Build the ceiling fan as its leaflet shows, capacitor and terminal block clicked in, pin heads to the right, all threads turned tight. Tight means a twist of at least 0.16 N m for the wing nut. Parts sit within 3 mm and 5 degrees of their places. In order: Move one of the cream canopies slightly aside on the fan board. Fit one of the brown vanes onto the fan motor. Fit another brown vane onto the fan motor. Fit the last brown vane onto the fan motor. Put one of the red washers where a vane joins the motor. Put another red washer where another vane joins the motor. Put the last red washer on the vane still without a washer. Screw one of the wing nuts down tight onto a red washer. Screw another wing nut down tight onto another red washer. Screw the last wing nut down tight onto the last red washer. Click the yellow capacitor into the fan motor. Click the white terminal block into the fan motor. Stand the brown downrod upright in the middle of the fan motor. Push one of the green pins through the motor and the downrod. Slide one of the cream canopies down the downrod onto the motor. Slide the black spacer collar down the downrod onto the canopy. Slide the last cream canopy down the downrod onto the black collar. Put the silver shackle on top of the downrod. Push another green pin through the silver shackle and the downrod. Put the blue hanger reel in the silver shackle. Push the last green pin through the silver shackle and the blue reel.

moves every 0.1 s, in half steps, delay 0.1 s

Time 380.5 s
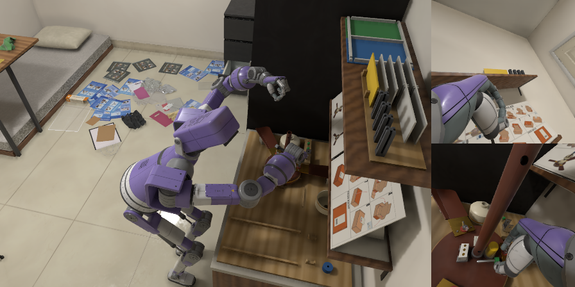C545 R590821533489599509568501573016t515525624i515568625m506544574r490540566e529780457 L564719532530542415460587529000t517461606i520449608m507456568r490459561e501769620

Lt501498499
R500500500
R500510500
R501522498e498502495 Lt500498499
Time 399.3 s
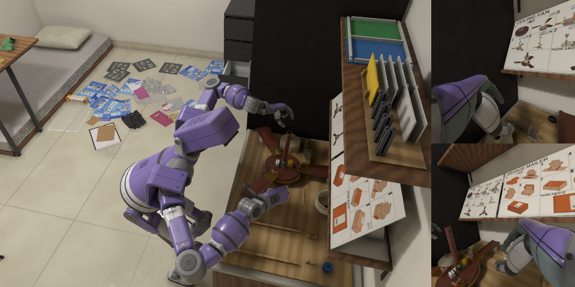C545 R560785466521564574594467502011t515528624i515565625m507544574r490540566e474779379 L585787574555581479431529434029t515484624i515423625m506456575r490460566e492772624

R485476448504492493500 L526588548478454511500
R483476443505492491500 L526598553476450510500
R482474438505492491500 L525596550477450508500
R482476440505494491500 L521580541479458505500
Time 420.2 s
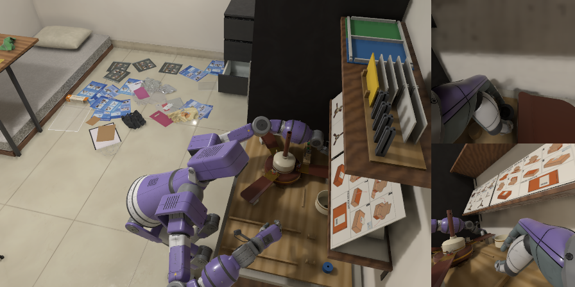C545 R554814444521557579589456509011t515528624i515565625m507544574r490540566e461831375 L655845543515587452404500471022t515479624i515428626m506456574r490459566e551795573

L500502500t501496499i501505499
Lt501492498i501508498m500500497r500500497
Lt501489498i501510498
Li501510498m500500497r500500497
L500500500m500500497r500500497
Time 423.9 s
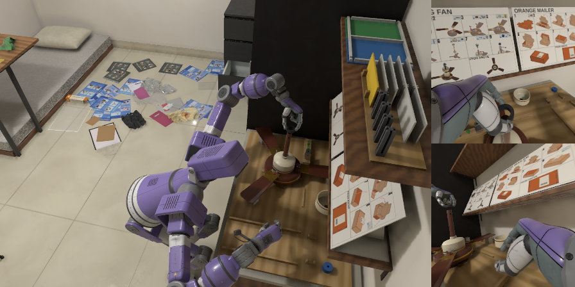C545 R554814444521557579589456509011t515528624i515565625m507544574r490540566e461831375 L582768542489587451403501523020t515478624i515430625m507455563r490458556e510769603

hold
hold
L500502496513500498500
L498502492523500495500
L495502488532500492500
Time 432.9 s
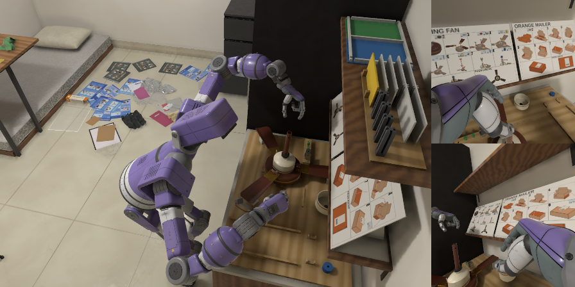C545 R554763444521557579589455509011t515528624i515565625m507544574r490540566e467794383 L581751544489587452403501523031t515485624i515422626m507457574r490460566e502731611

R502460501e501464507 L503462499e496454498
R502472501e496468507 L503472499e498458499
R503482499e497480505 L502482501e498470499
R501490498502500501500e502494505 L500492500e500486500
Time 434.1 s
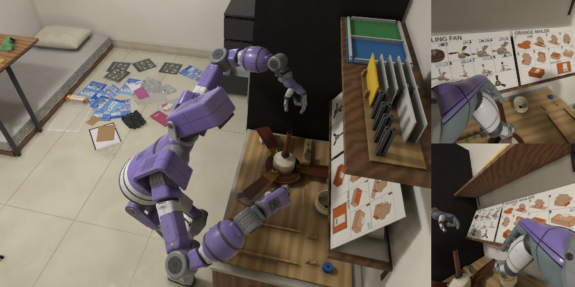C545 R554755444521557580589456509011t515528624i515565625m507544574r490540566e467786385 L582743544489587451403500523033t515486624i515420625m507456575r490460566e501720611

Lt499542488i505457485m497436538r497454547
Lt499536483i505466484m499422520r493421535
Lt499522485m500444501r497426513
Lt501510491m501471492r503457494
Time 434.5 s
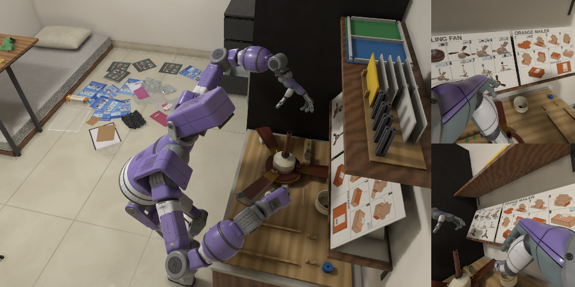C545 R554755444521557580589456509011t515528624i515565625m507544574r490540566e467786385 L582743544488587451403500523096t514531613i520374610m504387615r484402616e501720611

Lm500489495r503480491
Lr502489494
L492492507496500498500t501495504i500507505m500504504r501501503
L479478518493500496500m500505504r500504504
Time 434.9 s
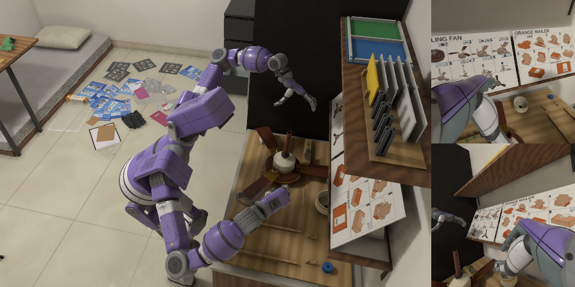C545 R554755443521557580589456508011t515528624i515565625m507544574r490540566e467786385 L581743544489587451403500523096t515536607i521370608m504370608r487371605e501720611

L461460534485500494500i500506505m500505504r500505504
L446442546479502493500t500496503i500504504m500505504r500504503
L434432555473502492500
L427432558469502490500t500497502m500503503
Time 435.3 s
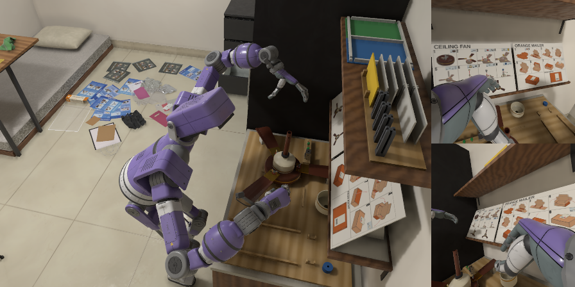C545 R554755444521557580589456509011t515528624i515565625m507544574r490540566e467786385 L572733552493580441403508523096t515530612i521378614m504377614r487377611e495728618

L420440555464502487500t500497501
L417454548458502484500t499500500i500503501m500501500
L426480531459504487500t500493504i500507503m500503501
L450512505465504490500t500499501i500500499m500501500
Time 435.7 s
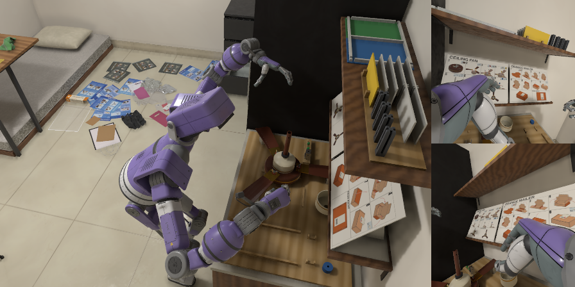C545 R554755444521557580589456509011t515528624i515565625m507544574r490540566e467786385 L555721561501561421405525519096t515528613i521381616m504379616r487378612e490753624

L475540479474502493500t500497501i500502501m500502501
L492562464481502494500t500504498i500496498m500498500
L506578451489502496500t500502499e488584475
L520588443495500497500e482568479
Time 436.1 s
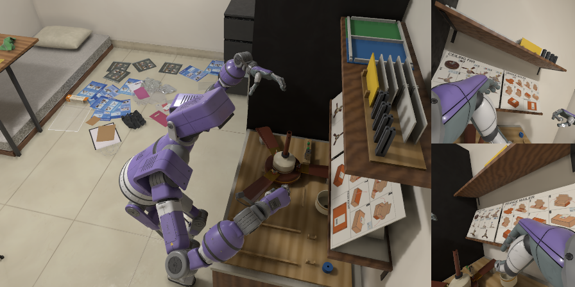C545 R554755443521557580589456509011t515528624i515565625m507544574r490540566e467786385 L551730556503546411407534515096t515526615i521381616m504380617r487379612e492779619

L529592438502500496500
L535594435510500494500
L541590433522498494500
L543584434533496490500
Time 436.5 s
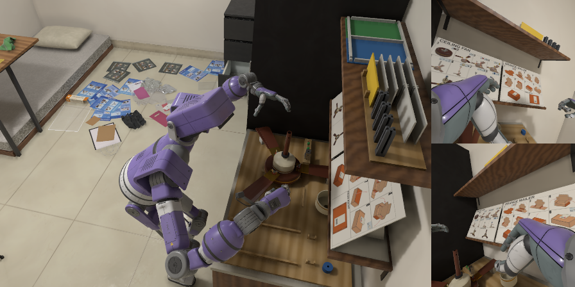C545 R554755444521557579589456509011t515528624i515565625m507544574r490540566e467786385 L558750543504549413408536516096t515527614i521380615m504379617r487379612e489790615

L543578434539496487500
L540568442539498487500e533422518
L539566449540496490500e551452498
L543566450541494488500e571508466
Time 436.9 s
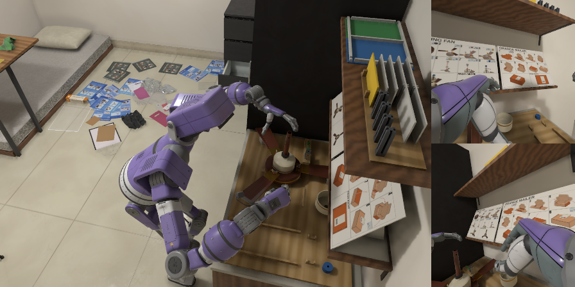C545 R554755444521557579589456509011t515528624i515565625m507544574r490540566e467786385 L567767530510570430411538525096t515527614i521380615m504379617r487379612e493779619

L546564445542496486500e584540441
L551566439544496485500
L556572435550496484500
L560574432553496481500
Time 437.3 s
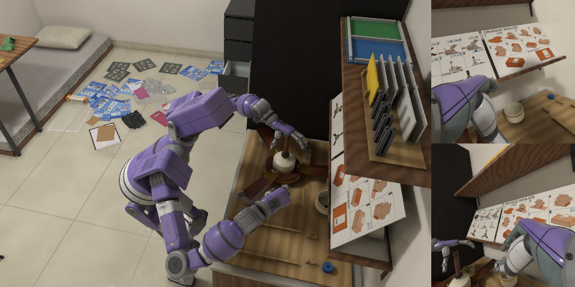C545 R554755444521557579589456509011t515528624i515565625m507544574r490540566e467786385 L578783518519588455413536535096t515527614i521380615m504379617r487379612e510784608

L564574432556496480500
L566574433556498480500
L569574433558500481500
L571572436559500480500
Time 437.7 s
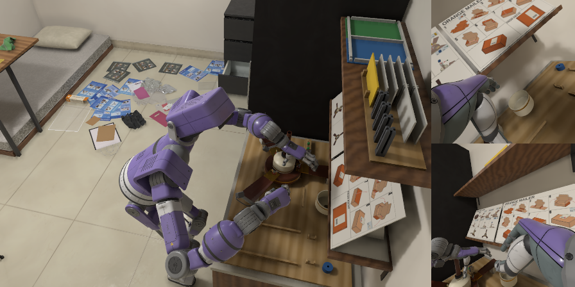C545 R554755444521557579589456509011t515528624i515565625m507544574r490540566e467786385 L592799505531595494418530548096t515527614i521380615m504379617r487379612e527790586

L575572434560502478500
L575568438559504480500
L578566440559504480500
L577558446556506480500
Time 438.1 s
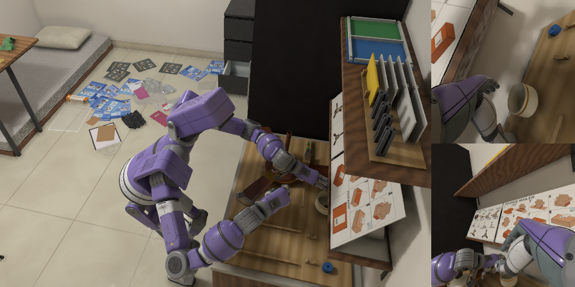C545 R554755444521557579589456509011t515528624i515565625m507544574r490540566e467786385 L608814493544583533422517561096t515527614i521380615m504379617r487379612e537791562

L570552454552508483500e509476391
L559542464544506485500e500478404
L543530476531504489500e495486425
L526520489517502493500
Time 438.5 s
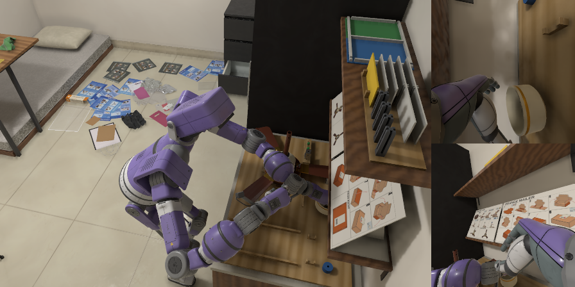C545 R554755443521557579589456509011t515528624i515565625m507544574r490540566e467785385 L622823484555561557426502568096t515527614i521380615m504379617r487379612e539786538

hold
L504504502
L501502503
hold
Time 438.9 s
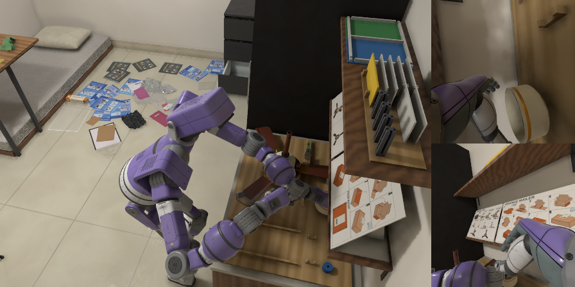C545 R554755444521557579589456509011t515528624i515565625m507544574r490540566e467786385 L625824483556557560427500568096t515527614i521380615m504379617r487379612e538785532

hold
L505516507
L509530512
L512534511502502501500
L512530511
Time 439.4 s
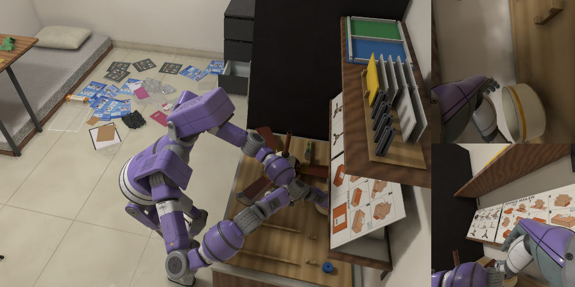C545 R554755444521557580589456509011t515528624i515565625m507544574r490540566e467786385 L626827484556557560427500568096t515527614i521380615m504379617r487379612e538786532

L510528510
L507522508
L504512505
L501504503
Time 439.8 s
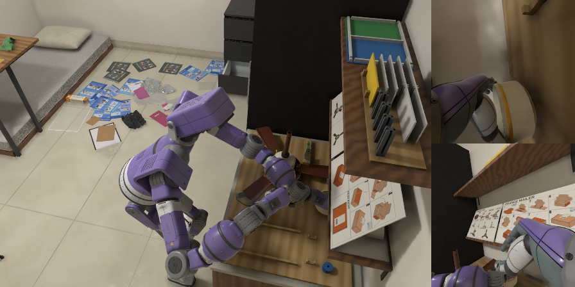C545 R554755444521557580589456509011t515528624i515565625m507544574r490540566e467786385 L628833486556557560427500569096t515527614i521380615m504379617r487379612e537788531

hold
hold
Li500503502m500504502r500503502
Li500505504m500506504r500505504
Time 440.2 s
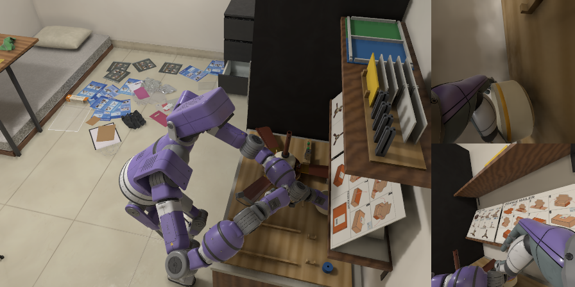C545 R554755444521557580589456509011t515528624i515565625m507544574r490540566e467786385 L628834487556557560428499569096t514527614i521380615m504379617r487379612e537788531

Lm500506504r500505504
Li500505503m500505503r500505503
Li501500499m500506503r500506504
Lm500506503r500506503
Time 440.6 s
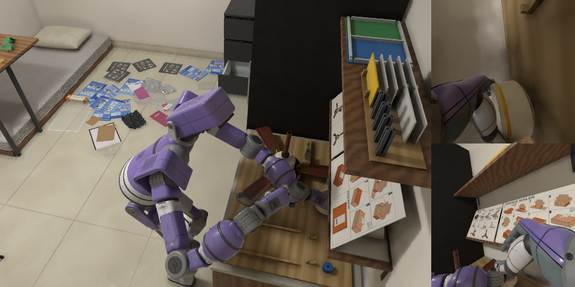C545 R554755444521557580589456509011t515528624i515565625m507544574r490540566e467786385 L628834487556557560428500569096t514527614i521385619m504386621r488385617e537788531

Lm500505503r500506503
Li500498499m500505502r500506502
Lm500505501
Lm500505501r500504501
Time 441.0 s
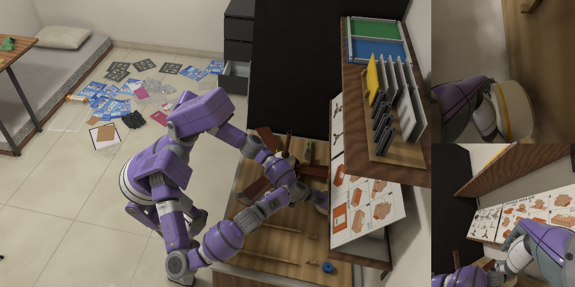C545 R554755444521557580589456509011t515528624i515565625m507544574r490540566e467786385 L628834487556557560427499569096t514527614i521383617m504393625r488393621e537788531

Lr500506501
Lm500506501r500506500
Lt501495502i500502501m500502500r500498500
Lt501489505i500506502m500504500
Lt501485506i499508503m500506500
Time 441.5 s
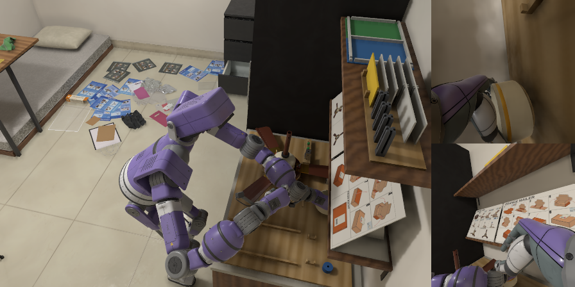C545 R554755444521557580589456509011t515528624i515565625m507544574r490540566e467786385 L628834487556557560427500569096t514526615i521382617m504397625r488398621e537788531

Lt501490505m500507501r500500501
Lt502493503i500505503m500511501r500503501
Lm500512501
Lt504496501r500501500
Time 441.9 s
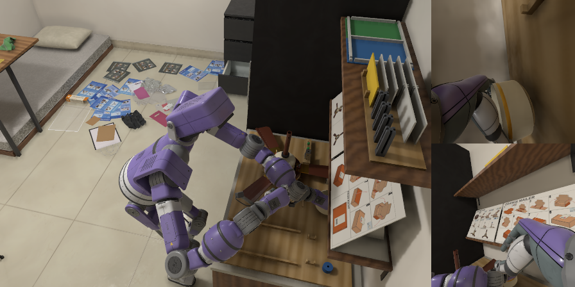C545 R554755444521557580589455509011t515528624i515565625m507544574r490540566e467786385 L628833487556557560427499569096t512515620i521389619m504396625r488395622e537788531

L503502499r500501500
L497486494
L487466491
L461450501504508502500t499495502i499506502m501512500
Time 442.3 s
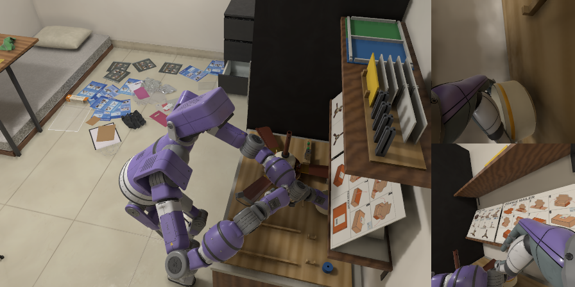C545 R554755444521557580589456509011t515528624i515565625m507544574r490540566e467786385 L627832486556557560427499569096t516515620i521390620m503398626r488397622e537788531

L433444514509516505500e515496586
L420438522511520506500t496494502e514490592
L414428524511522506500e511482584
L419420520510520507500e509474567
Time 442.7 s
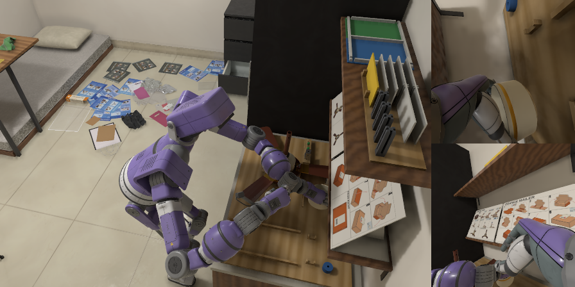C545 R554755444521557580589456509011t515528624i515565625m507544574r490540566e467786385 L615820488561556556435494576096t517515621i521391621m503398626r488397622e540787547

L426410514510520507500t496495501i500504502m501513500e511464551
L434402512508518507500
L440402513506518506500
L445394513503518506500
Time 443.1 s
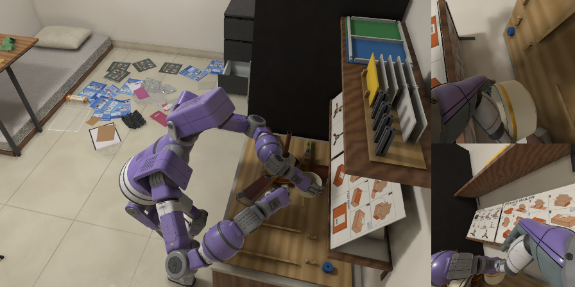C545 R554755444521557580589456508011t515528624i515565625m507544574r490540566e467786385 L599802491566556550448487584096t515515621i521390621m503398625r488397622e542780559

L450394516502518505500
L455392524503518504500e507442529
L460396528501518503500
L467402535499518502500
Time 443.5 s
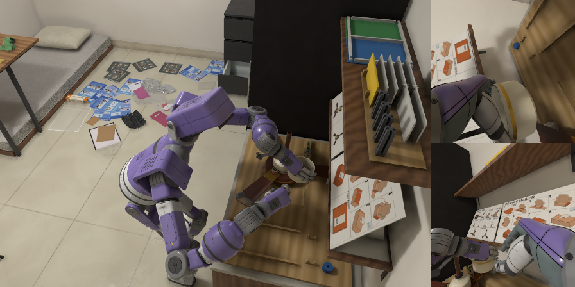C545 R554755443521557580589456509011t515528624i515565625m507544574r490540566e467786385 L588779494571557541461484590096t515515621i521390621m503398625r488397622e543770566

L475416541499516502500
L482432545497514501500
L487448545496514500500
L492456561496516500500
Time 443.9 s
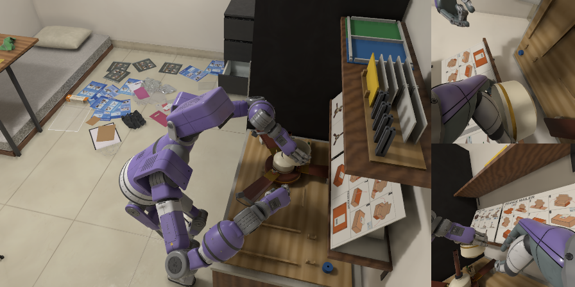C545 R554755443521557580589456508011t515528624i515565625m507544574r490540566e467786385 L582761502575558531472485595096t515515621i521390621m503398625r488397622e542762575

L495460584494518499500
L500474605492520498500
L505492612492518498500
L507506609492516498500
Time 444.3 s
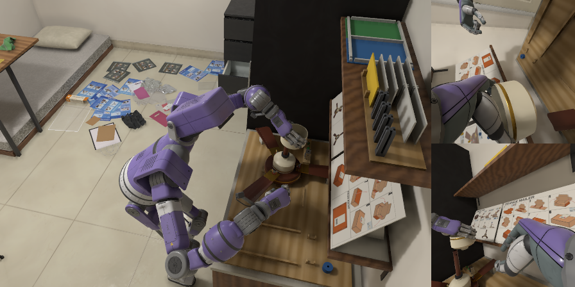C545 R554755443521557580589456508011t515528624i515565625m507544574r490540566e467786385 L581753518579558518486489598096t515515621i521390621m503398625r488397622e532761594

L510516599493514496500i499506502m502514501
L509516575495510497500
L507510549496506498500
L505506525
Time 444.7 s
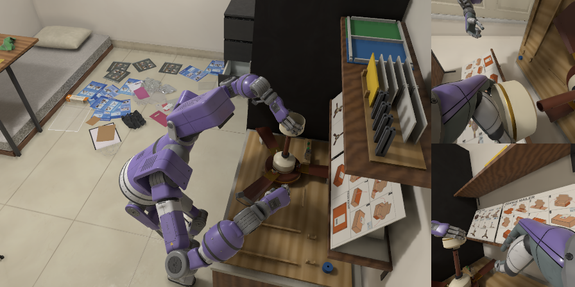C545 R554755444521557580589456508011t515528624i515565625m507544574r490540566e467786385 L582756539582557506496495600096t515515621i521391621m504398626r488397622e511762614

hold
hold
hold
hold
L506502501500500512500
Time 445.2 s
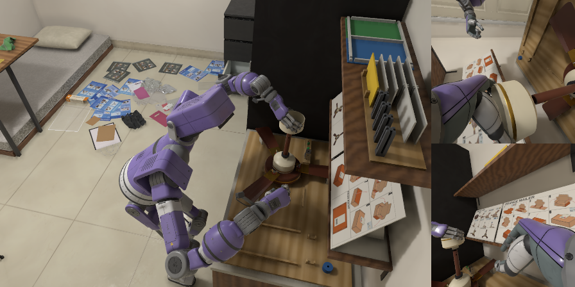C545 R554755444521557580589456509011t515528624i515565625m507544574r490540566e467786385 L583756542582557505497496600096t515515621i521391621m504398626r488397622e508761616

L515506501503500524500e535500478
L522506498503500531500e547500468
L522506498503500531500e551502461
L519506499504502530500
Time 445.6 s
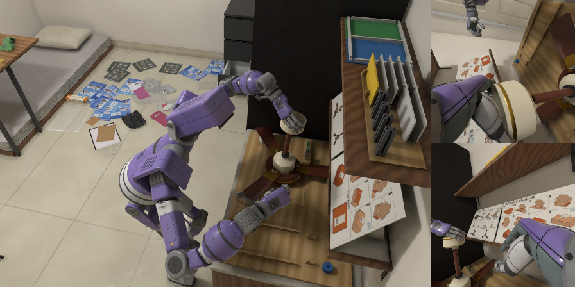C545 R554755444521557579589456509011t515528624i515565625m507544574r490540566e467785385 L585758542573568505498494600096t515515621i521391621m504398626r488397622e514761612

L516506500505502525500
L510508499502500517500
L503510499
L495506502
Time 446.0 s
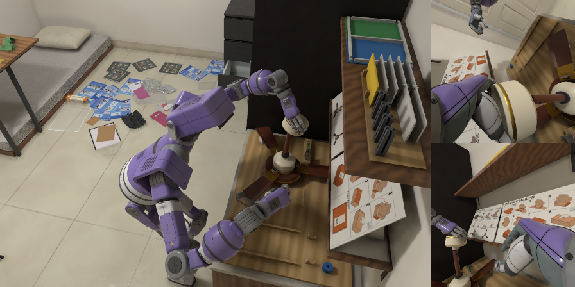C545 R554755443521557579589456508011t515528624i515565625m507544574r490540566e467785385 L588760542559580506501492600096t515515621i521391621m504398626r488397622e522761605

L490504501
L489500499500500496500
L489500499501500489500
L488500500500500484500
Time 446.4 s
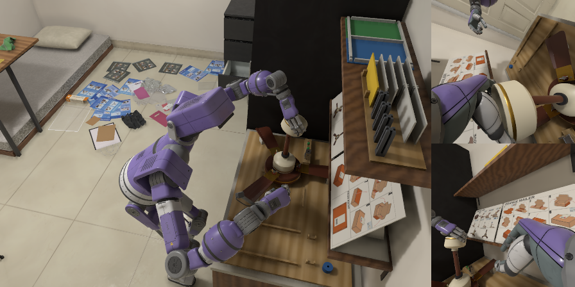C545 R554755444521557580589456509011t515528624i515565625m507544574r490540566e467785385 L587761542560580506500492600096t515515621i521391621m504398626r488397622e521761606

L487500500499500481500
L487502500500500479500
L487502500501500478500
L488504500501500478500
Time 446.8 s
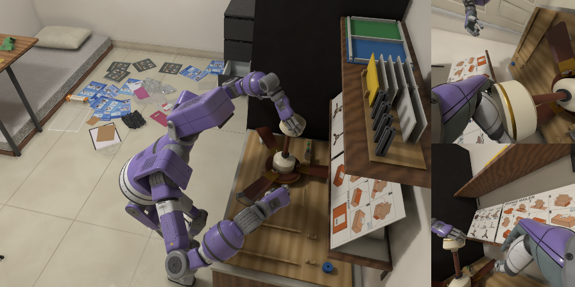C545 R554755444521557580589456509011t515528624i515565625m507544574r490540566e467785385 L585761542570571507499492600096t515515621i521391621m504398626r488397622e515762611

L488506500500502479500
L493508501499502486500
L497510501500500491500
hold
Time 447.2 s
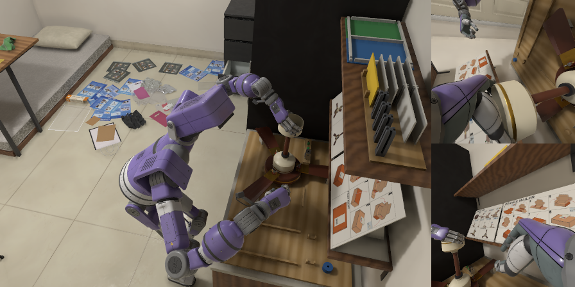C545 R554755444521557580589456509011t515528624i515565625m507544574r490540566e467786385 L583761542580560506498492600096t515515621i521391621m504398626r488397622e508761616

hold
hold
hold
L500522500
L501548498
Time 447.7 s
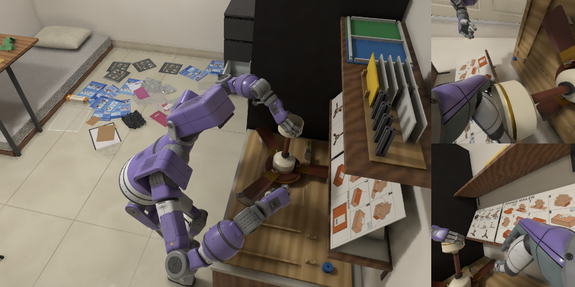C545 R554755444521557580589456509011t515528624i515565625m507544574r490540566e467785385 L583762542581558507498491600096t515515621i521391621m504398626r488397622e507761616

L501572498
L500586500
L500590500
L500590500
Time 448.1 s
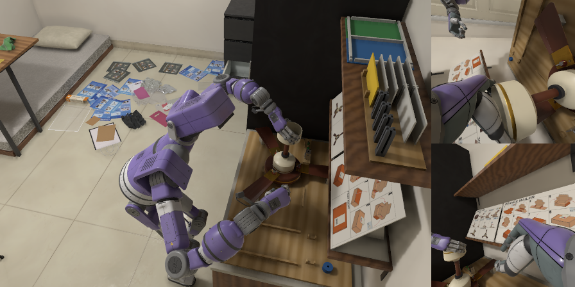C545 R554755444521557580589456509011t515528624i515565625m507544574r490540566e467785385 L583776541581558507497491600096t515515621i521391621m504398626r488397622e502762619

L500576500499500497500
L500558500t499495501i500506502m500514500
L500538500500500500500
L500522500
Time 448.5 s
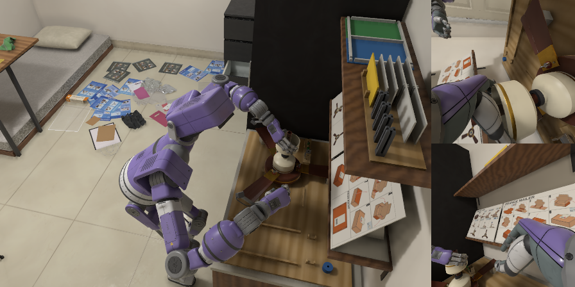C545 R554755444521557580589456509011t515528624i515565625m507544574r490540566e467785385 L583792542582557507497492600096t515515621i521391621m504398626r488397622e499764620

L500508500
hold
L500502500
hold
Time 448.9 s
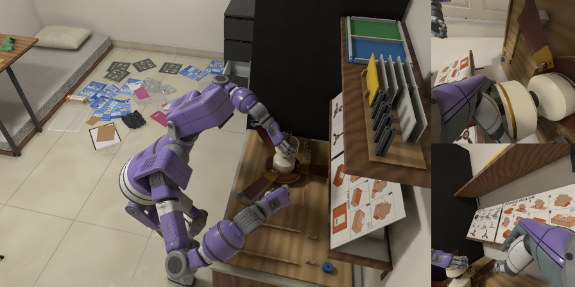C545 R554755444521557580589456509011t515528624i515565625m507544574r490540566e467785385 L583795541581558507497492600096t515515620i522391621m504399626r488397622e499764620

Lt498496501i500504501m501510500
Lt500499500i500501500m500503500
Lt501500500i500499500m500499500r500499500
Lt501501499i500498499m500499500r500498500
Lt501502499i500498499m500498500r500497500
Lt500502499i500498498m500498500r500497499
Lt500505498i500493496m500493497r500493496
Lt500509495i500491495m500486492r500490494
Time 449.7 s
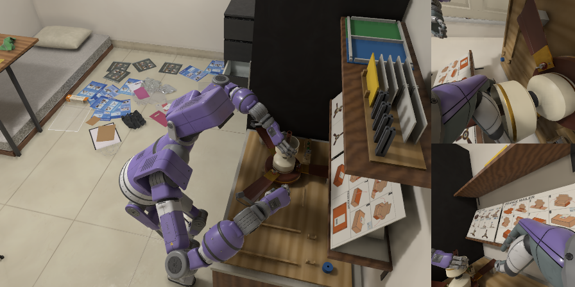C545 R554755444521557580589456509011t515528624i515565625m507544574r490540566e467785385 L583796542581558507497492600096t515519618i521388619m503395626r488394622e499764620

Lt498508495m501486492r500489493
Lt499503498i500498499r500491495
Lt501500500
Lt501499501m500499499
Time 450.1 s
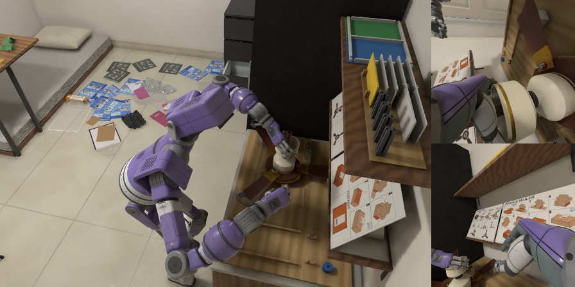C545 R554755444521557580589456509011t515528624i515565625m507544574r490540566e467785385 L583796541581558507497492600096t514527614i522381615m504381618r488381614e499765620

Lr500499499
hold
Li500499500
L498496499
L491484500
L485468499
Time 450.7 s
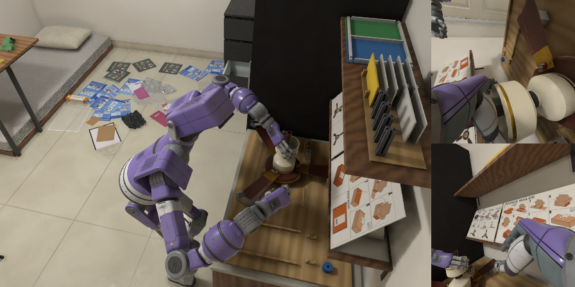C545 R554755444521557580589456509011t515528624i515565625m507544574r490540566e467785385 L583795541581558507497492600096t515526615i522380615m504380617r487380613e499764620

L479454497
L474450497
L476454498
L482466499
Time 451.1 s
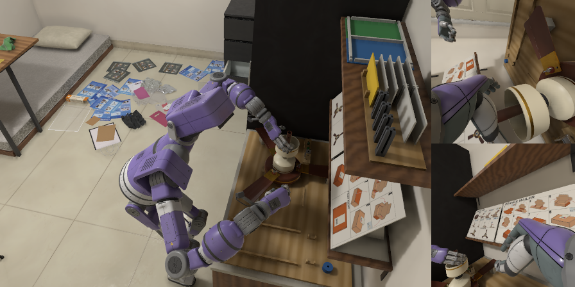C545 R554755444521557580589456509011t515528624i515565625m507544574r490540566e467785385 L578785541581558507497492600096t515526615i522380615m504380617r487380613e497760621

L491482500
L496494500
hold
L500500500
